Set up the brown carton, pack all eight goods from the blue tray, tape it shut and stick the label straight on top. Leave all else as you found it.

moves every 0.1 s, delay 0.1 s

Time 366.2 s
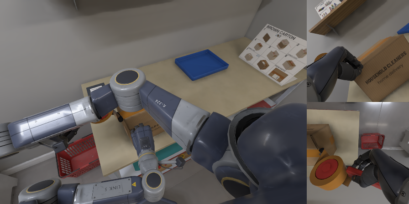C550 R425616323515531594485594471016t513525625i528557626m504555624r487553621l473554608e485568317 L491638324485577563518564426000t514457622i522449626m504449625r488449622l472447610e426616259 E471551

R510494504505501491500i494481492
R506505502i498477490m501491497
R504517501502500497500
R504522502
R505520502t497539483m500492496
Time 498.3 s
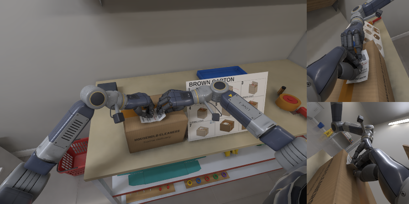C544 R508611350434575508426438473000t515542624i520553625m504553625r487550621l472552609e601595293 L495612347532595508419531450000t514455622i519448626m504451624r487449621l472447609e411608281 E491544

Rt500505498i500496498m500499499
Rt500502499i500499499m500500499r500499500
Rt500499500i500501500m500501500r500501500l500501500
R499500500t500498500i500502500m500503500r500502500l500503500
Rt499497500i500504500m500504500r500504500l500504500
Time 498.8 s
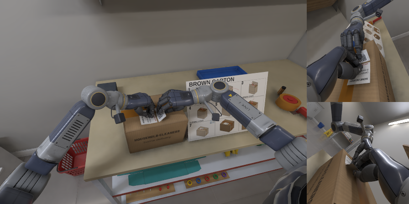C544 R508611350434575508426438473000t516541624i520554625m504554625r487550621l472552609e601595293 L496613347531595508419531450000t515453622i521448626m506451623r487449621l472447609e411608281 E491544

Rt499495500i500505500m500505500r500505500l500505500 L501506499
Rt499492501m500504501r500508500l500506500
Rt498492501m500503501r500507500l500507500
Rt498493500i500501500
R504500501t498493500
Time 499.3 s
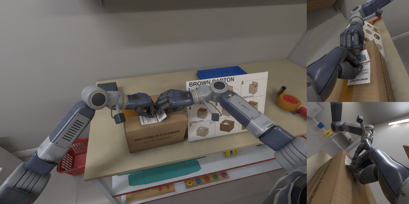C544 R508611350434575508426438473008t516537624i520559625m504559625r487559621l473560609e601595293 L496613347532595508419531450000t515453622i521448626m506451623r487449621l472447609e412608281 E491544

R507499502t498493501
R510498503t498492501
R512498503t497492502
R511498503t497492502
Rt497491502
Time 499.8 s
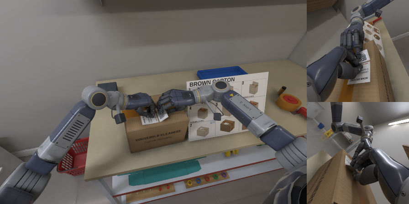C544 R510611351434575507426438473010t516535624i520560625m504560625r487561621l473563609e602595293 L496613347532594508419532450000t515452622i521448626m506450624r487449621l472447609e412608281 E491544

hold
hold
Rt498492501 Lm499509496
Rt499494501
Rt500488500i501507500m500507500r500507500l500507500 Lt505472483i498522490m499508497
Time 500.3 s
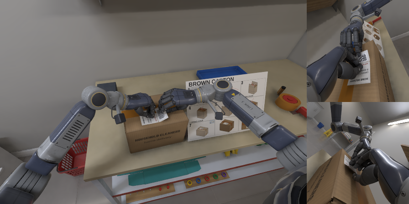C544 R511610351434575508426438473014t513531624i520560625m504560625r487561621l473563609e601594292 L496613347532594508419531450000t515452622i521448626m505451623r487449621l472447609e411608281 E491544

R497500499t501487500 Lt504479488i498517492m499505498
R495499498t501486500 Lt502487493i499512495m500503500
R495499497t502488501 Lt502496497i501507497m500500501
R495499497 Lt501504500i501502500m500498503
R494500497t503493502 Lt501495497i499507498m500500501
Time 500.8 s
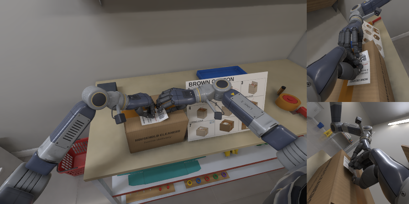C544 R510609351434575508426438473029t513523624i521567625m504567625r487568621l473570609e601594293 L496613347532594508419531450000t514454622i523448626m503451623r487449621l472447609e411608281 E491544

R494500498t503496501 Lt503480490i497515494m501504499
R495501498t503498501 Lt505468482i497521489m501507497
Rt503500501
Rt503501501 Li497519490
Rt504501501 Lt506473484
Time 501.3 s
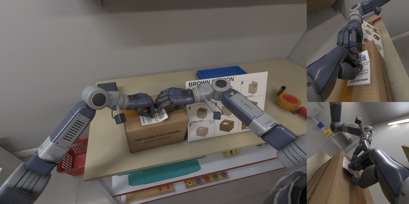C544 R508609350434575508426438473031t514521625i521567625m504567625r487568621l473570609e601593293 L496613347532594508419531450000t513451620i520449625m503451623r487449621l472447609e411608281 E491544

Rt503501500 Lt507473484i499521489m502508497
Rt503501500
R498500499t502501500
R500497499t502501500 Lt506478487i499517492m501506498
R502494500t501501500 Lt504485492i500513495m501504499
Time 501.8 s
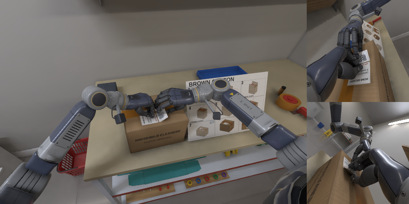C544 R508609350434575508426438473028t516524625i521567625m504567625r487568621l473570609e601594293 L496613347532594508419531450000t513450621i521450625m503451623r487449621l472447609e411608281 E491544

R504494501t499502500 Lt503494496i501508497m501502500
R506497501t498502499 Lt501502499i500503499m501500501
R507498501 L498505499499500500500t499508501i497497501m500498502
R507498501 Li499498501
R507499501 Lt499506502m499498503
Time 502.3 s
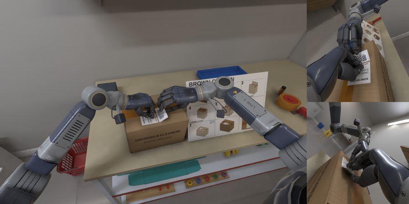C544 R511607351434575508426438473025t516527624i521567625m504567625r487568621l473570609e602593292 L496613347532594508419532450000t514452619i523450626m504451623r487449621l472447609e411608281 E491544

R506499501 Li500499501
hold
Lt499505501
Li501498501
Lt499505501m499496503
